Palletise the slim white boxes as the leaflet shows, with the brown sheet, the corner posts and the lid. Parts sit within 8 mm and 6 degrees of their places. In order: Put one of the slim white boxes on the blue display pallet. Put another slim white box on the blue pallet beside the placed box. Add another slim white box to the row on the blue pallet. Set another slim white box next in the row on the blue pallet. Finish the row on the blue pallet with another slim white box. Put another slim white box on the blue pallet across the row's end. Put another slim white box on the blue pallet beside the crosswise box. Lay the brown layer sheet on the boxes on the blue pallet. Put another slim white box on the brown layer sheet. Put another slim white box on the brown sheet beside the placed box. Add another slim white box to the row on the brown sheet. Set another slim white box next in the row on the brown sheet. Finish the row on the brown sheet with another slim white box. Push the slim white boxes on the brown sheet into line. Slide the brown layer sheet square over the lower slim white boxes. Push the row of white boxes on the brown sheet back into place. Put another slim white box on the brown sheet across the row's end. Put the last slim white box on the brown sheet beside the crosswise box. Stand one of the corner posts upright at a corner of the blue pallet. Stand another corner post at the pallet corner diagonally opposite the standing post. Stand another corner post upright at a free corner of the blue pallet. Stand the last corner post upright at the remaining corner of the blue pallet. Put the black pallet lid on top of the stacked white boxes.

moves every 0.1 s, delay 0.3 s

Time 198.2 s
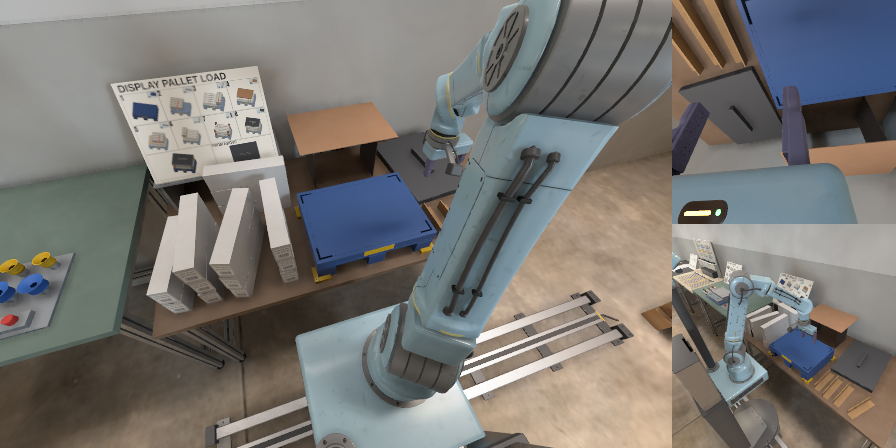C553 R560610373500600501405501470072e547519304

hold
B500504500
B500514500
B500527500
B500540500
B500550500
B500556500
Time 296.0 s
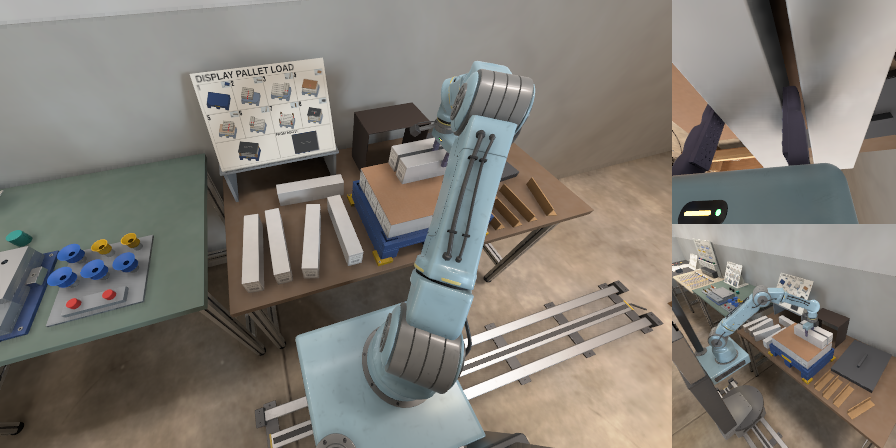C553 R583633424499600502470498595057e564554350

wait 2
R500487500
R499474500
R496464499500499500500
R491465497500497500500
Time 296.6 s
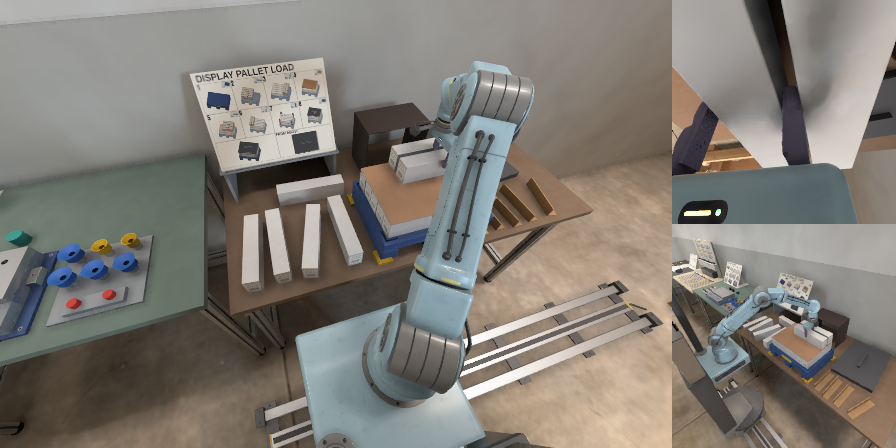C553 R583633424499600502470498595060e564554350

R479476491500493500500
R466489485500489500500
R454503480499486500500
R448513477499484500505
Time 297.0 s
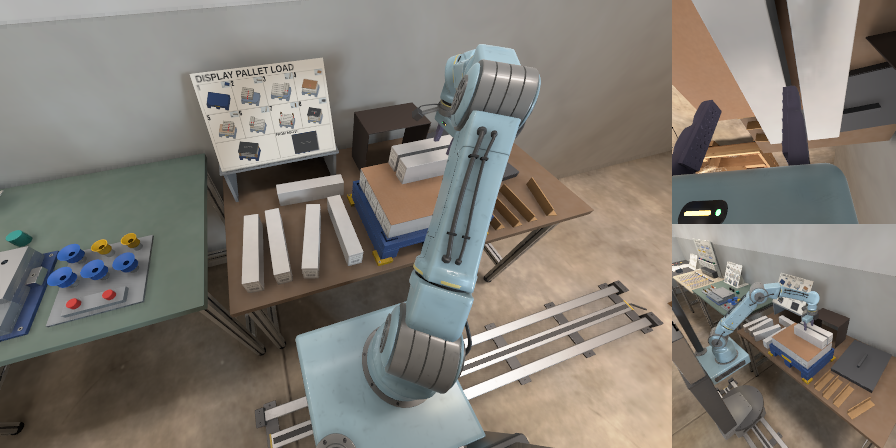C553 R580618423500600502467498594060e561549346

R445517476500483500500
R446517476500482500500e484486487
R444517476500482500500e484489490
R445517476500483500500
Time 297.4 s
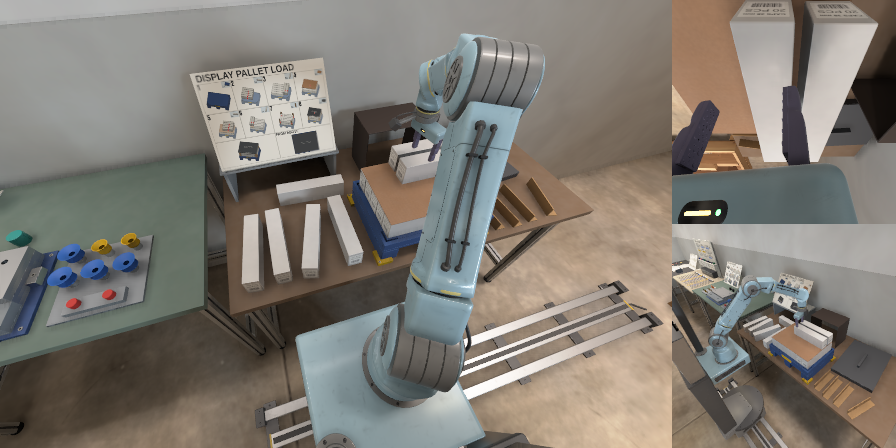C553 R560621414499600501447499585064e554540339

R445517476500483500500
R445517476500482500500
R445517476500482500500
R445518476499482500500
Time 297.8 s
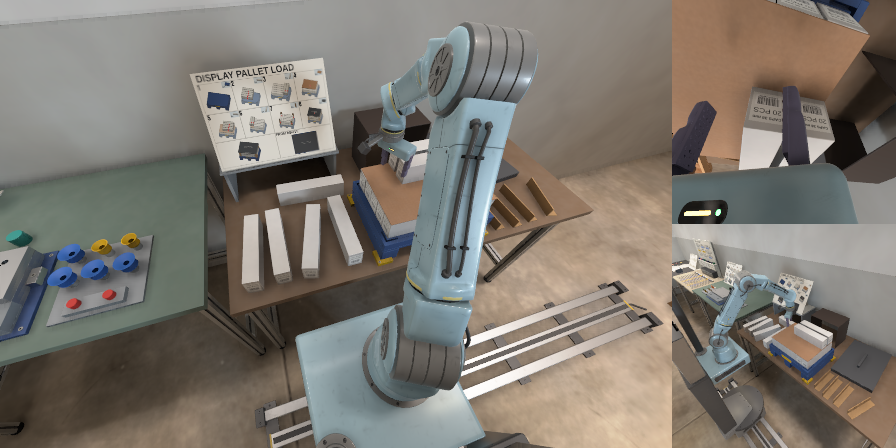C553 R536629403499600502427498568065e546535335

R445518476499483500500
R445517477500483500500
R445517476500483500500e477505505
R445517476500482500500
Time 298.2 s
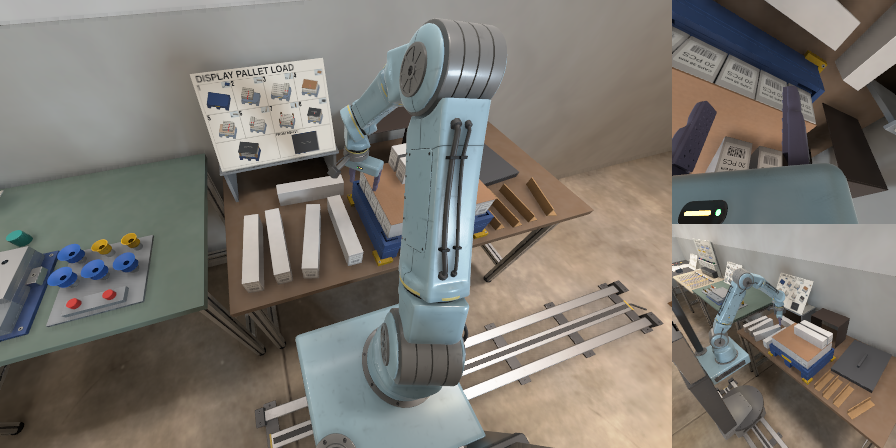C553 R512637393499600501411499546065e536534334

R446517477500483500500
R444518476500482500500
R445517476500482500500
R446517476500483500500
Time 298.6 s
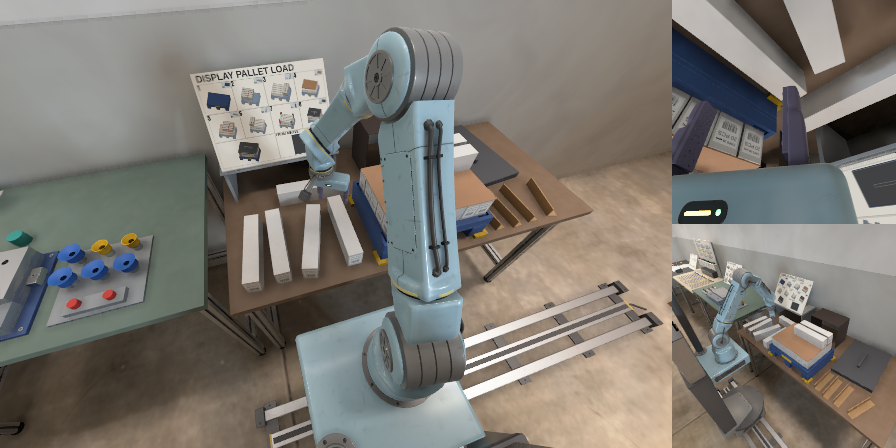C553 R488644382499600501402499521065e525536335

R445517476500483500500
R446518477500483501500
R453520480500485501500e470520504
R463520484500488500500e474519504
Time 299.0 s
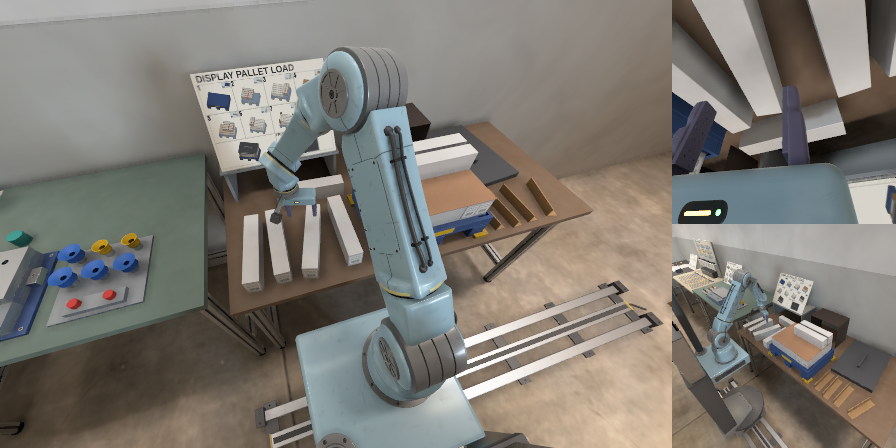C553 R464652371500600501400500494065e510541337

R477519490500493500500e481516505
R491517496500497500500
R499510500
hold
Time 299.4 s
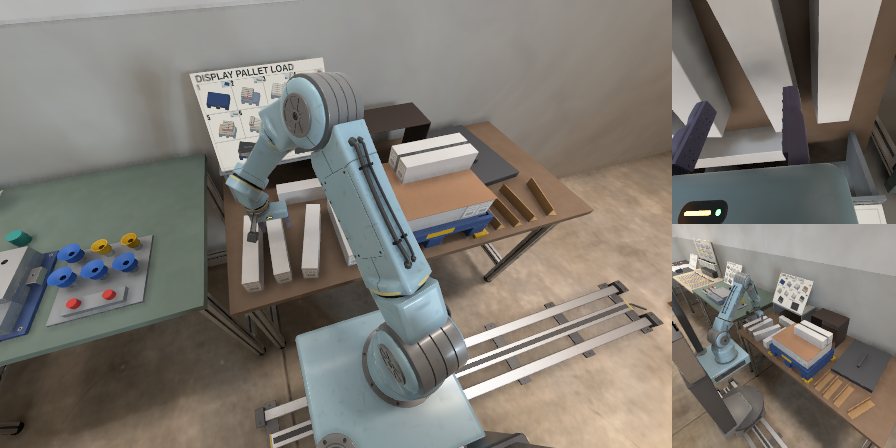C553 R445660363499600500404499474065e497549338

hold
hold
R500515500
R501529501
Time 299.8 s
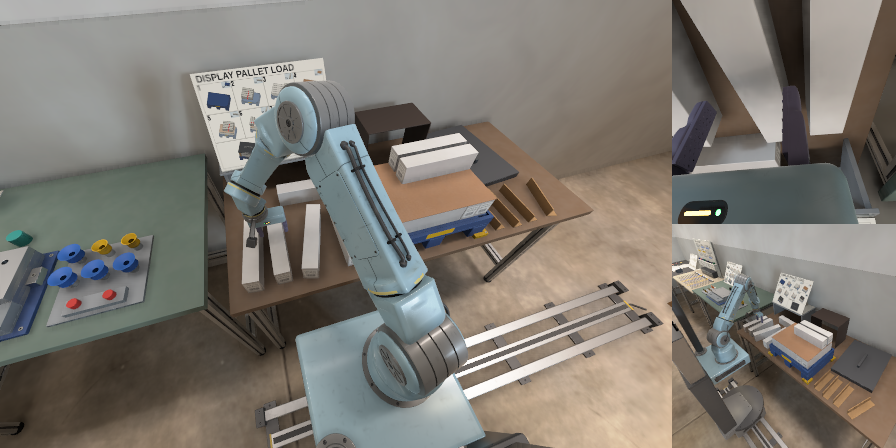C553 R444664362499600500404499473065e493553340

R501533501
R502527501501500500492
R503517500
R503507501500500500479
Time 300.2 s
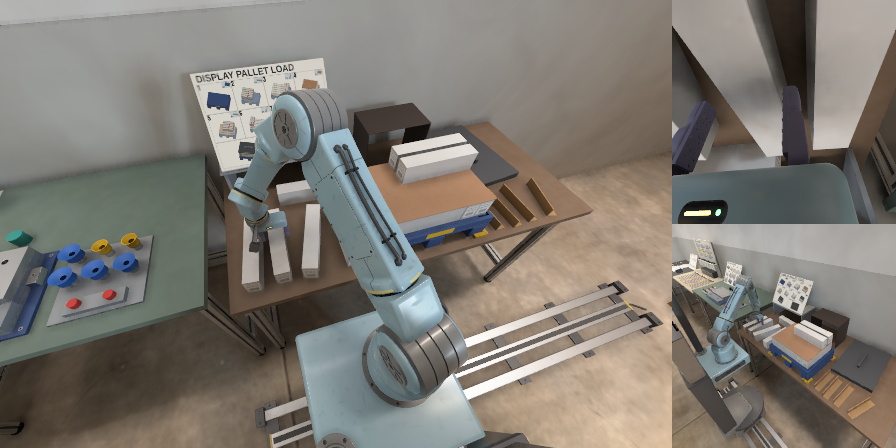C553 R444672363499600500404499473065e491556341

R503501501
R503500501
hold
hold
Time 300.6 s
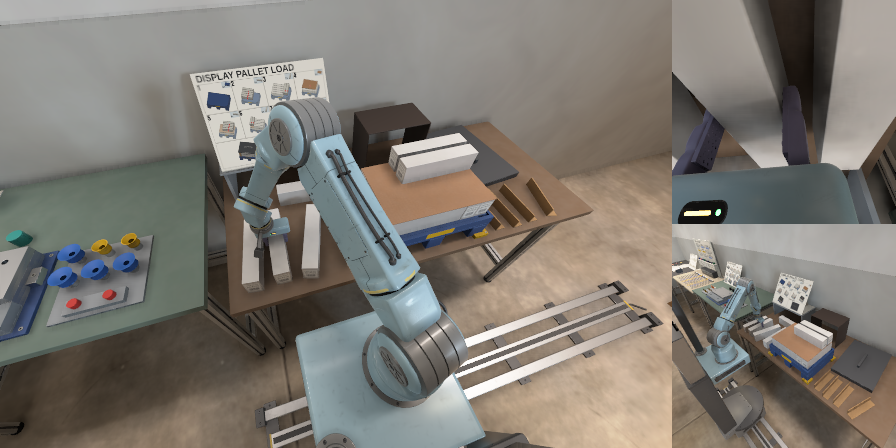C553 R445678363499600501404499473050e488561343

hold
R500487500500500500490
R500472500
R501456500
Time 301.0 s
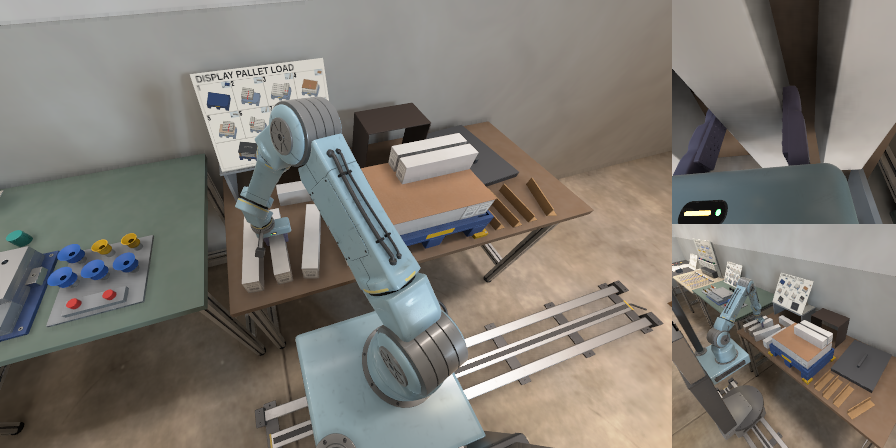C553 R446678363499600501404499472049e489561344

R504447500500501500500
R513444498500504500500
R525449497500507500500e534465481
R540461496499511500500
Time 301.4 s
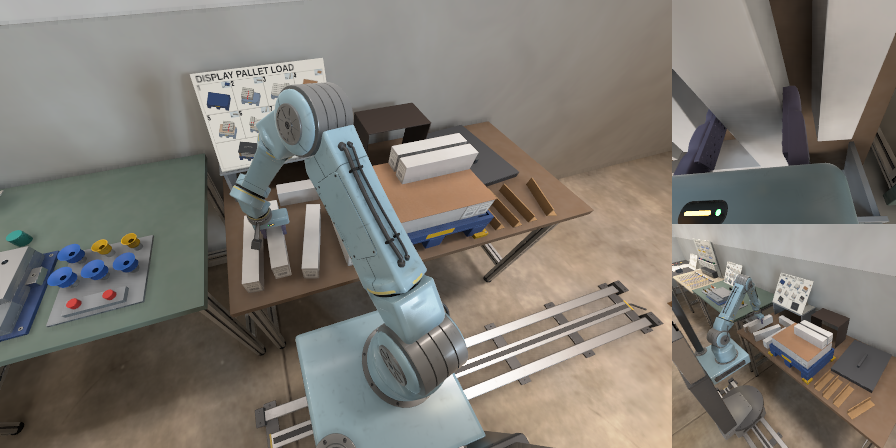C553 R446664363499600501404499473048e493554340

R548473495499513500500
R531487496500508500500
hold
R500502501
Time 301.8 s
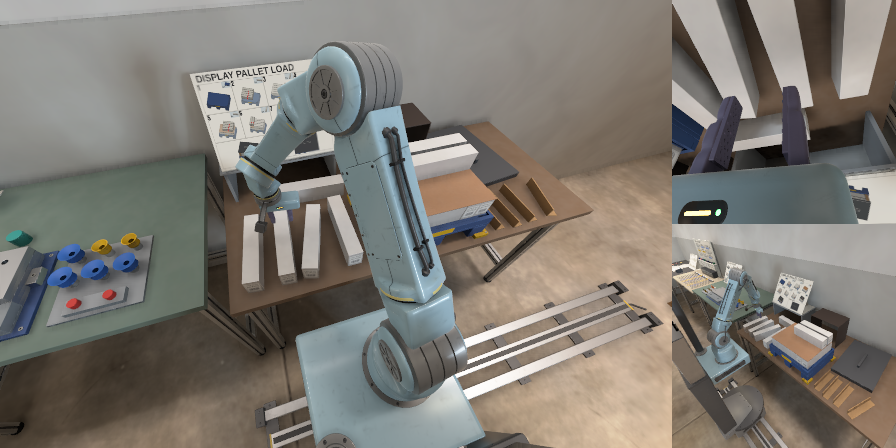C553 R457646362499600501401499483039e507538332

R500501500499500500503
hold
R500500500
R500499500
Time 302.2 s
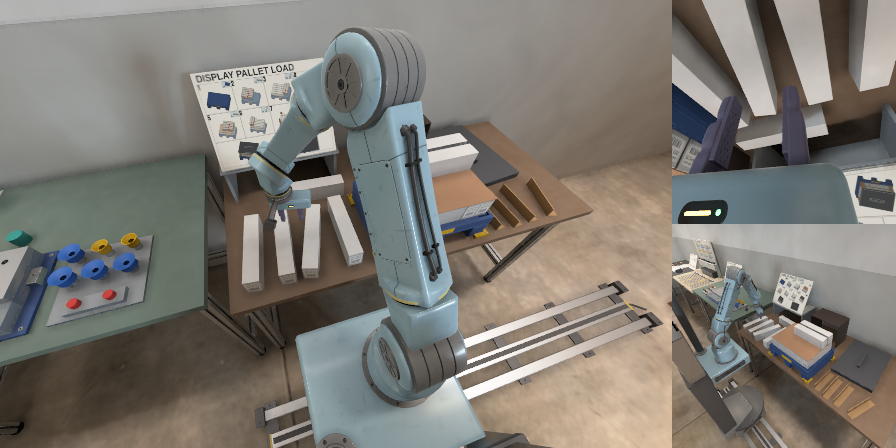C553 R465643361499600501401499490039e512534328

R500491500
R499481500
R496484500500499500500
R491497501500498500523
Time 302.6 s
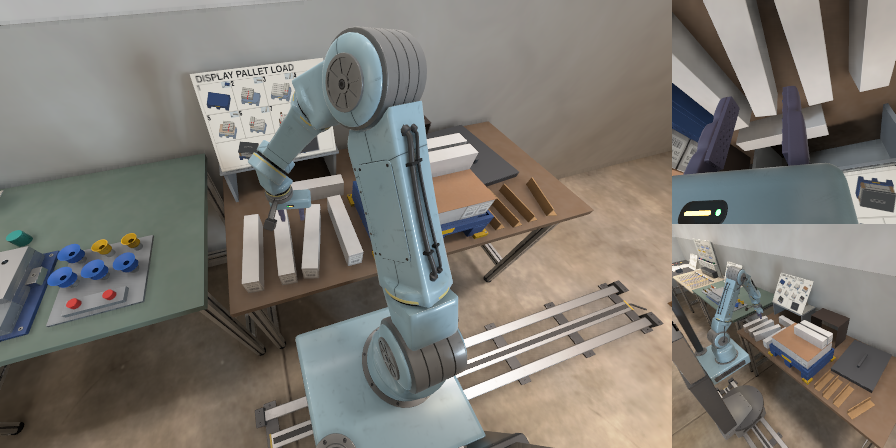C553 R465642361499600500401499490042e513534329

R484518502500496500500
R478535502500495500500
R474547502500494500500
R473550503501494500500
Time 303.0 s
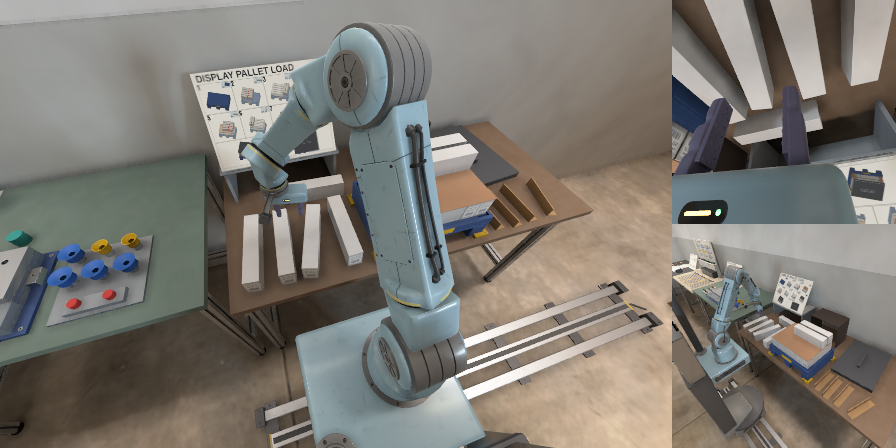C553 R462638361499600501401499488054e513533327

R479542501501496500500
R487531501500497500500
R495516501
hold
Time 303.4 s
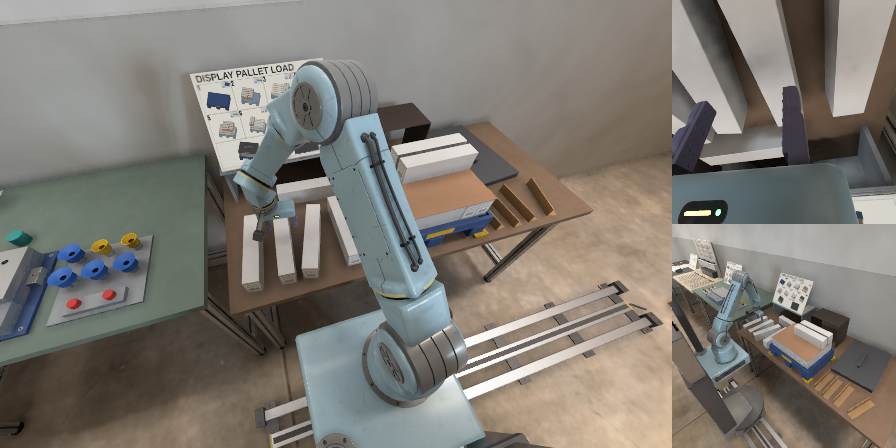C553 R451658362499600501402499479065e501545336

hold
R500500500
hold
hold
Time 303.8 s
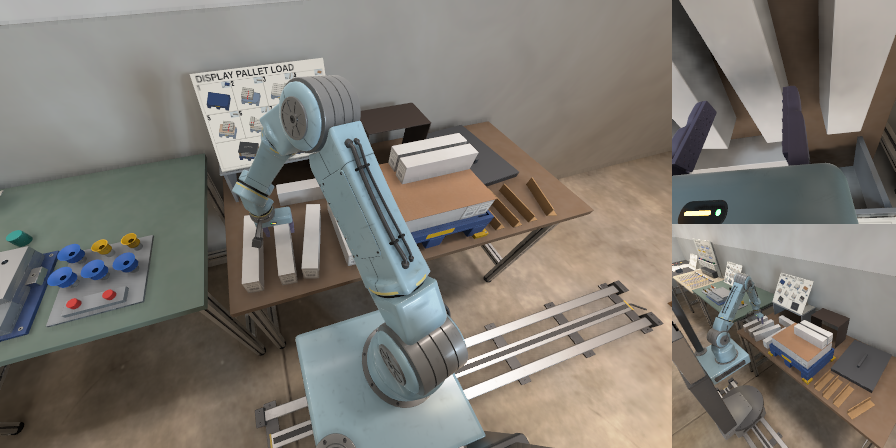C553 R449664363499600500403499478065e496551339

R500514500
R500529500
R501534500
R502527500500500500492e492517510
R503516500e497510507
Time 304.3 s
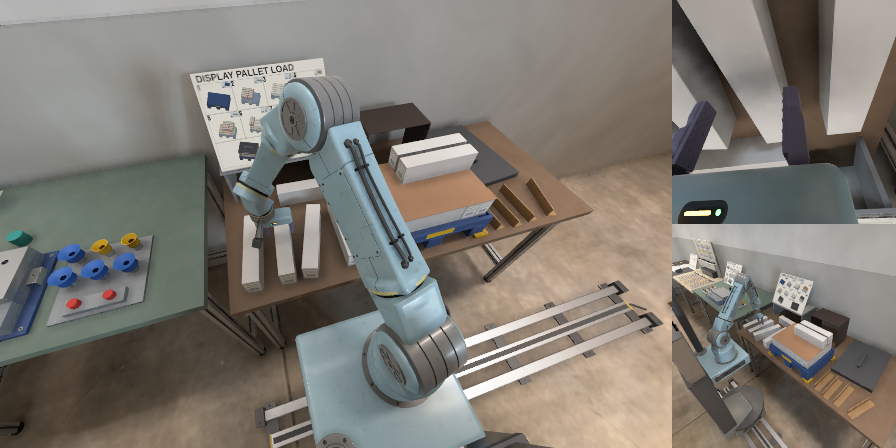C553 R449666363499600501403499478065e494552340

R504507501500500500476e500504503
R504501501e501500500
R503500501e502499500
Re501499500
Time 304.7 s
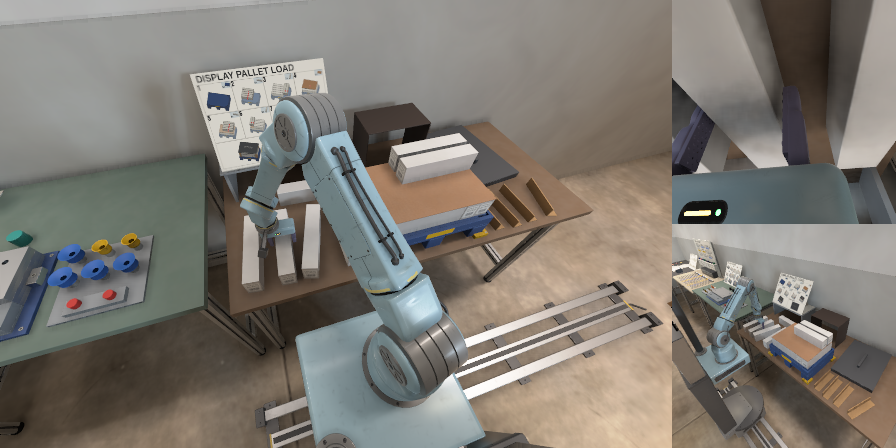C553 R449678363499600500403499477057e491560344

R501500500
hold
hold
R500487500
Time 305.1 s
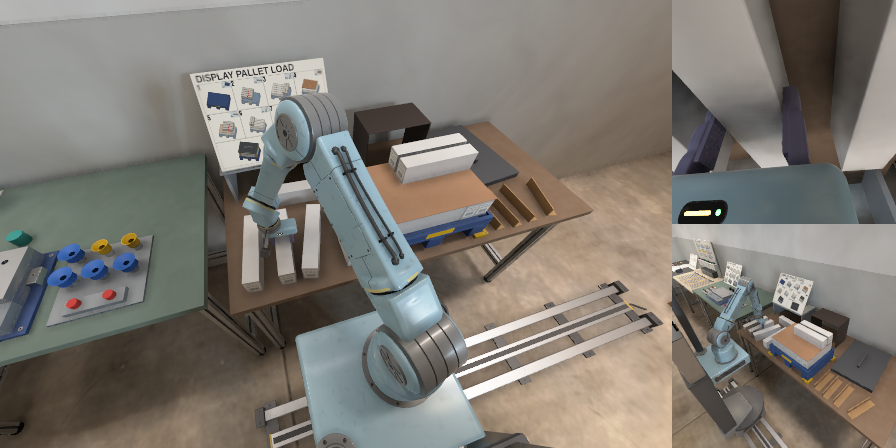C553 R451678363499600500403499477049e491559344

R500471500
R502455500
R504445500500501500500
R516445498500505500500
R529450497500508500500e536464478
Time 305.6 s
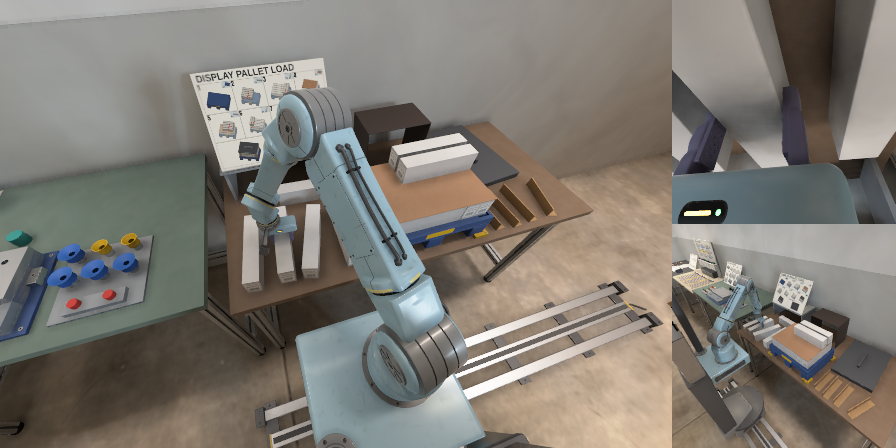C553 R451672363499600500403499477048e494555342

R544463496500512500500e539468479
R554473495500515500500
R559479494500516500500
R561481495499516500500
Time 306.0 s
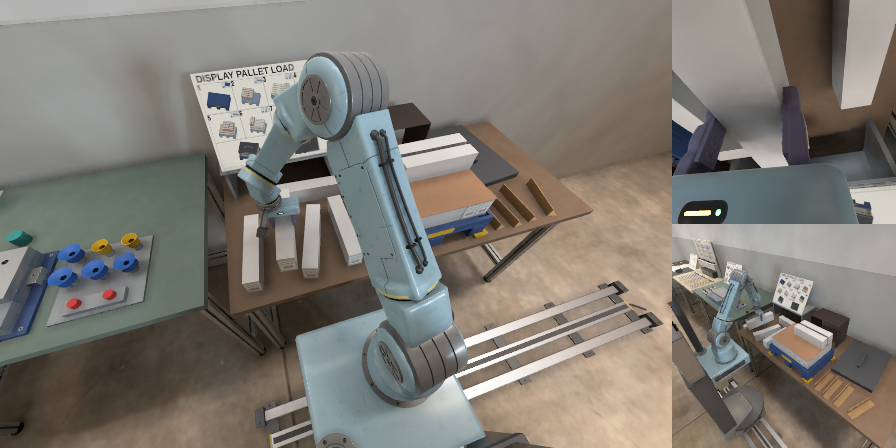C553 R458650362499600501401499484048e506540333

R561481496499517500500
R561481498500517500500
R561481501500517499500
R560481506499517499500
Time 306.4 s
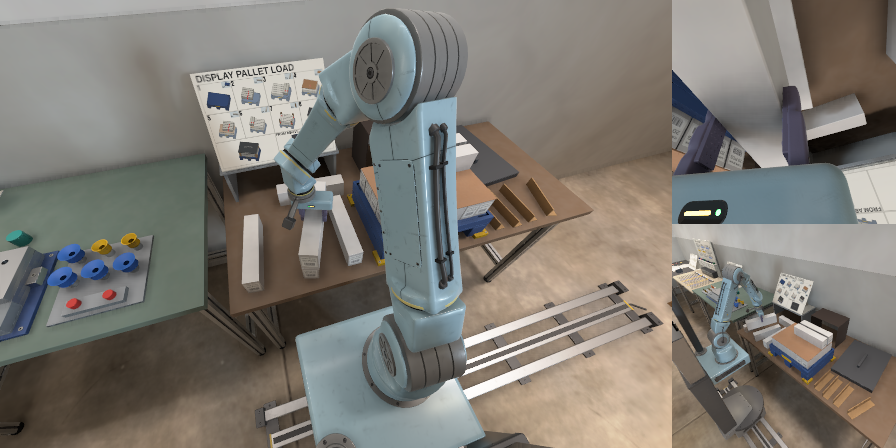C553 R483640360499600501400499507048e523528323

R560481510499518500500
R560482513500518500500
R558482517500518500500
R557482521500518500500
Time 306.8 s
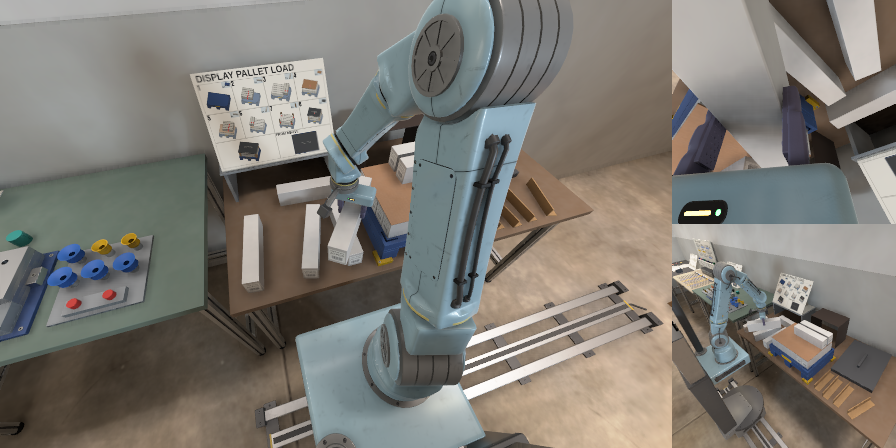C553 R509631361499600501406499533048e535521311

R556482525500518499500
R555483528500518499500
R553484532500518500500e520508515
R552484534500518500500
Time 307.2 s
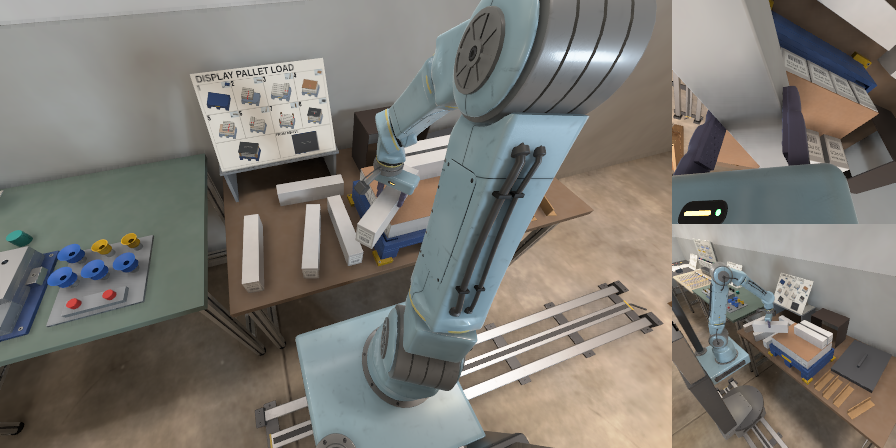C553 R535623368499600501418498557048e542520307

R550485537500518500500
R547485540501517500500
R547487541501517499500
R545489539500517499500
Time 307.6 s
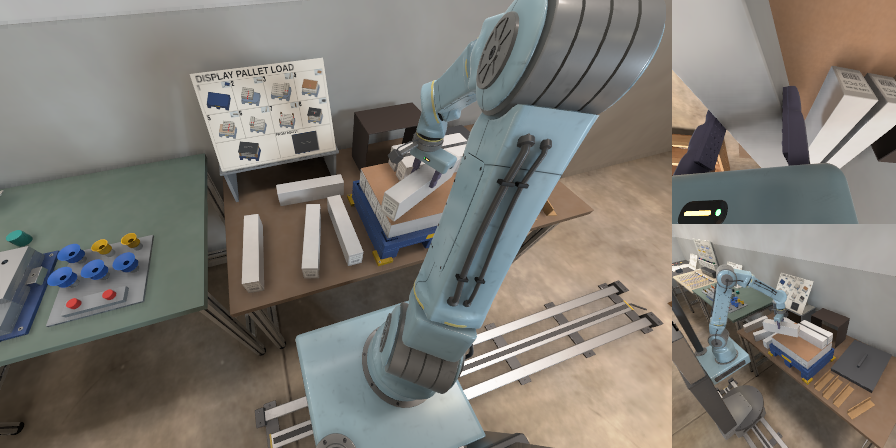C553 R558616382499600501436499577048e550523313

R539499535500515500500
R531511528500511500500
R519526517501507500500
R509536509501504500500
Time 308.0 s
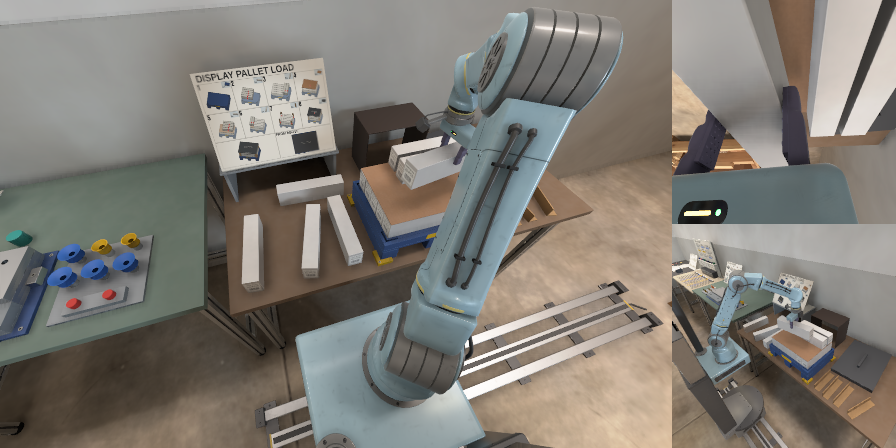C553 R578610399499600501459499591048e557531326

R503535503
R500527500e507508507
R499514499
R500504499
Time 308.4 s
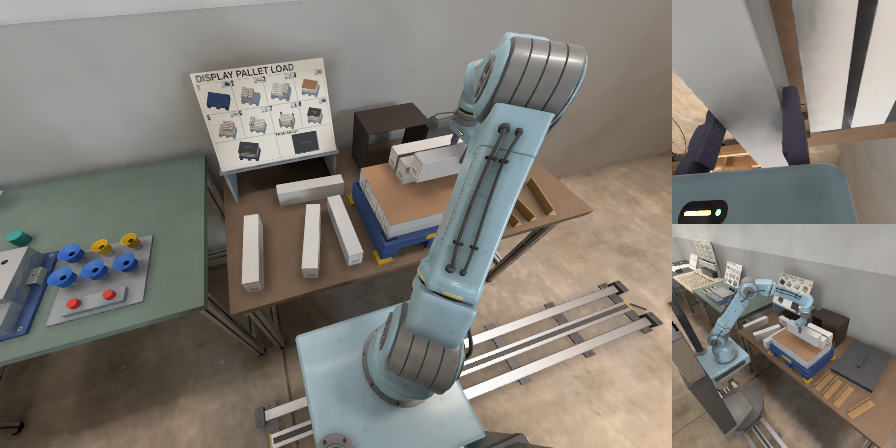C553 R588619408499600502470498595048e563539336

hold
hold
R499508502
R499516504
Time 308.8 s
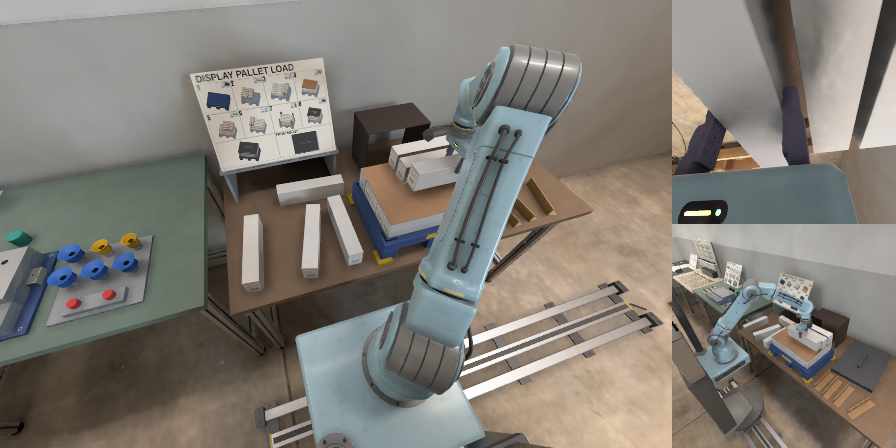C553 R588627408499600502470498595048e565542338

R498517504499500500500
R498512504
R497506507
R497502509
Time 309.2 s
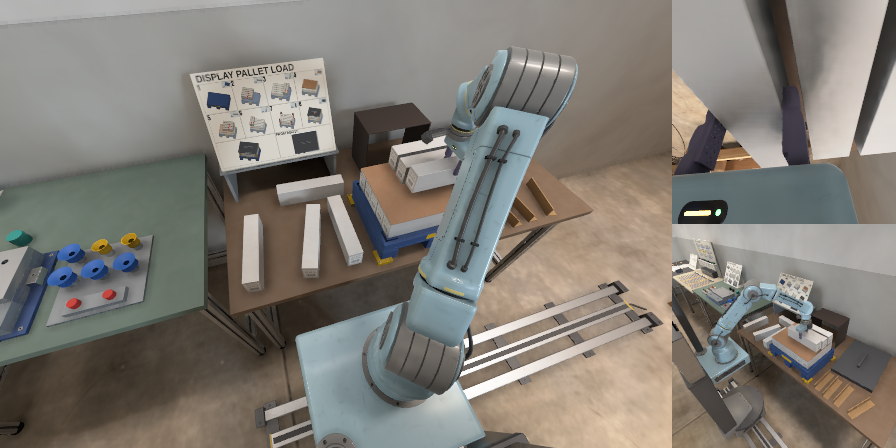C553 R588630409499600502470498595048e565543339

R499501505
R501502499
R501502498
hold
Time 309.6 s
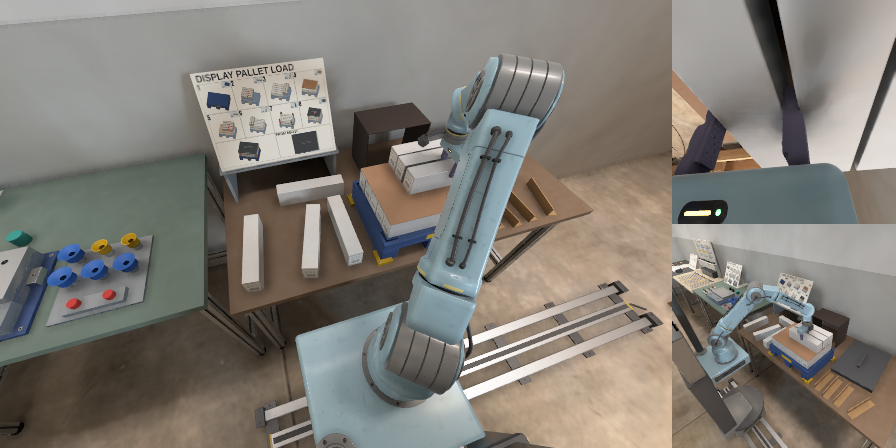C553 R586634412499600501470499595048e565546342

hold
hold
R499501501500500500511
hold
hold
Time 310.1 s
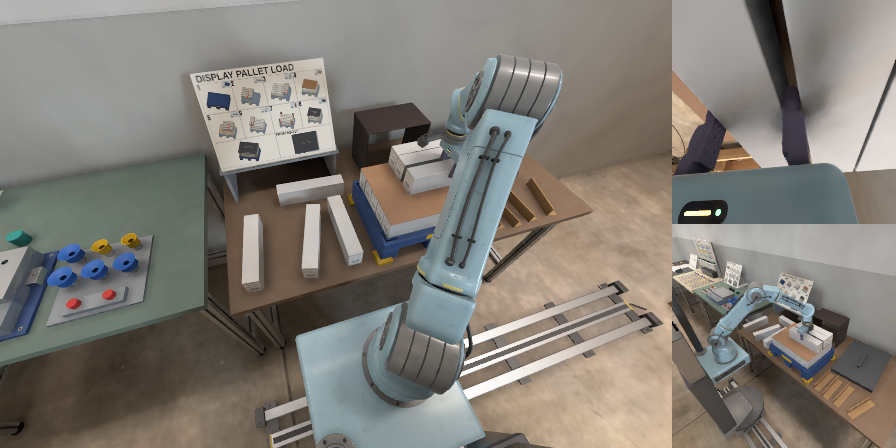C553 R587634412500600501470499595048e565546342

hold
hold
R500500501
hold
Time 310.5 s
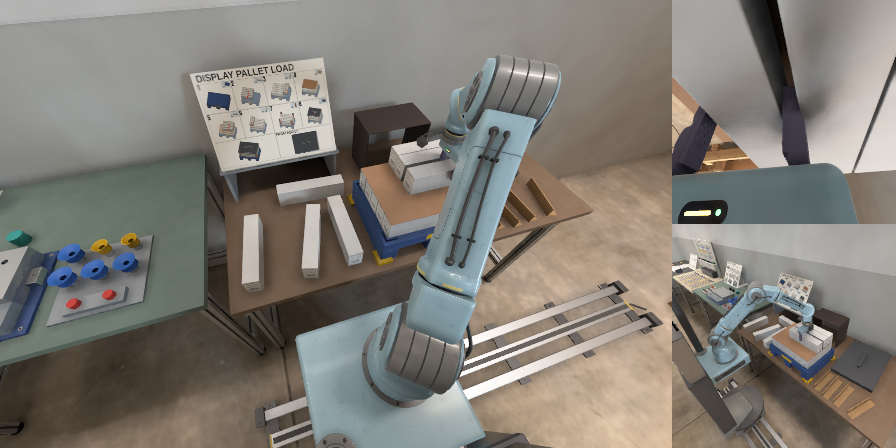C553 R586635412500600501470499595060e565546343

R500500500
hold
R500498500
R500486500
R500473500
R498463498500499500500
R493462495500497500500
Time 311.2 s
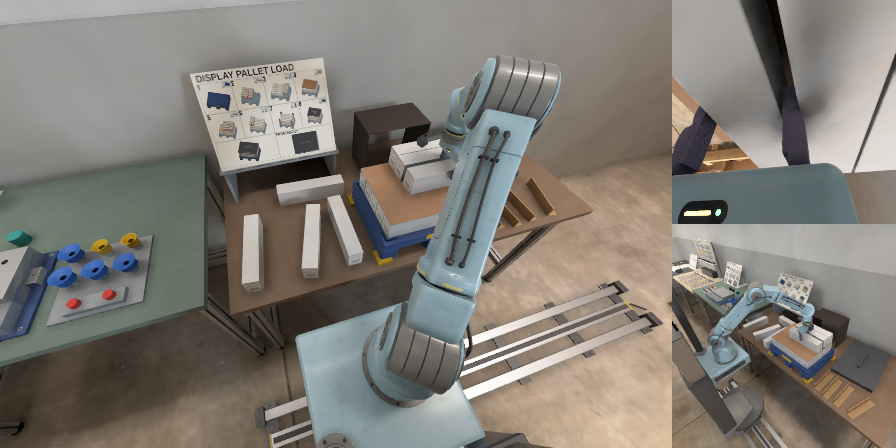C553 R586634412500600501470499595060e565546343

R483472488500494500500
R472487480500490500500
R460503472500486500500
R453514468500484500505
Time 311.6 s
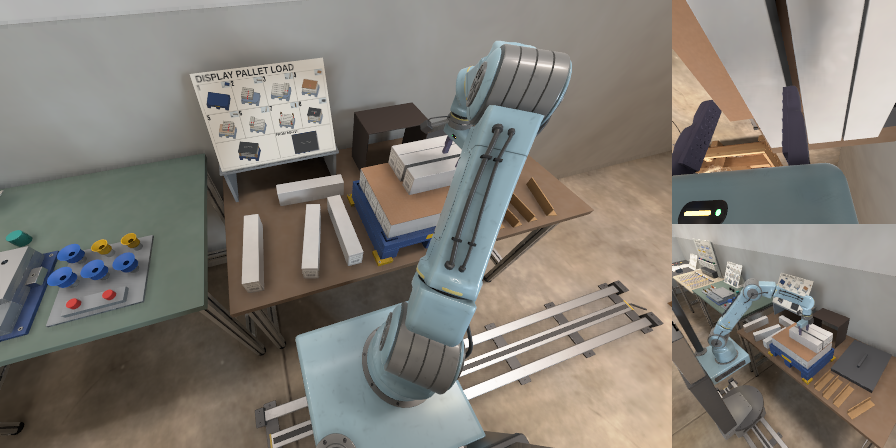C553 R585620411500600501468499595060e562541338

R449520467500483500500e485484481
R449521469499482500500
R449521470499482500500
R446521472500482500500
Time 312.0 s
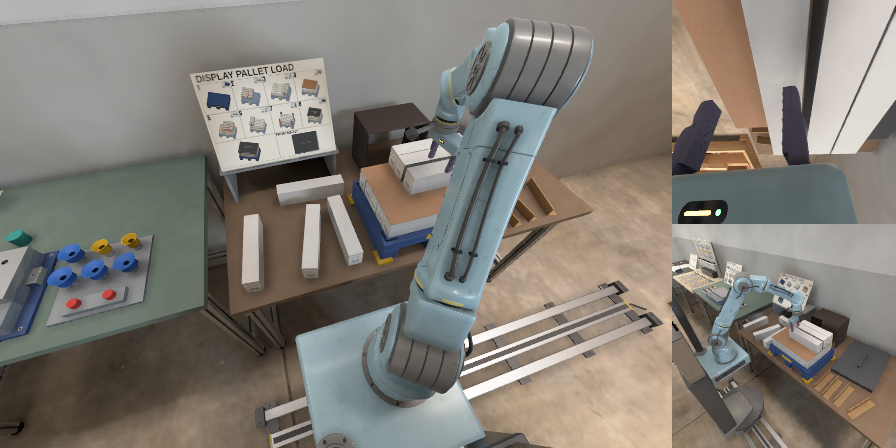C553 R569620400500600502451498587060e555532328

R445521475500482500500
R444521477500482500500
R444521480500482500500
R443521482500481500500
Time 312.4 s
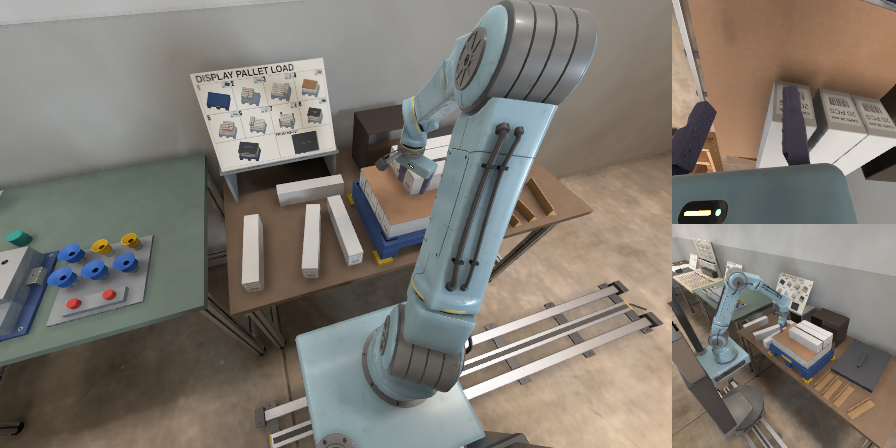C553 R547630386500600501429499571065e548527323

R443521485499482500500
R442521487500482500500e476510515
R441522489500482500500
R441521491500482500500
